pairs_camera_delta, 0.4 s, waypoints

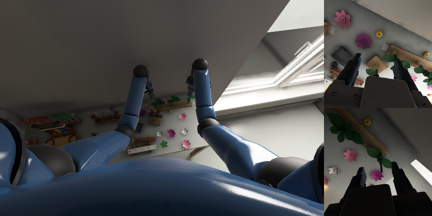R 193 -110 850, 0 46 89, 43 -80 42, 57. L -105 -71 835, 0 47 88, 91 -36 20, 71. Base. Head 3 62. Camera 869, 0 -47 -88

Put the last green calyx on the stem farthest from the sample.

R: position x=-47 y=+25 z=-62 rotation rx=+7.3 ry=-5.0 rz=-8.0 | L: position x=+0 y=+0 z=+0 rotation rx=+0.2 ry=+0.0 rz=+0.7 | base forward=+0 left=+0 turn_left=+0.0 | head pan=-0.1 tilt=+0.0
